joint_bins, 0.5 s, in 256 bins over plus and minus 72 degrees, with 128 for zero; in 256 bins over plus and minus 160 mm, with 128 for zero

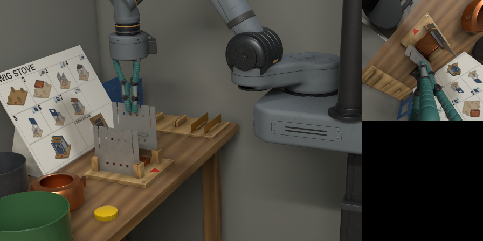R joints -46 53 25 106 -16 56 160, 521 73 158, 1 -1 -100, 1 100 -1, 6. Torso joints 826. Base. Camera -261 1404 638, 41 -85 -32, -91 -42 -3

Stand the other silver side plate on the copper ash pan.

126 131 135 132 132 115 131 1 128 128 128 128
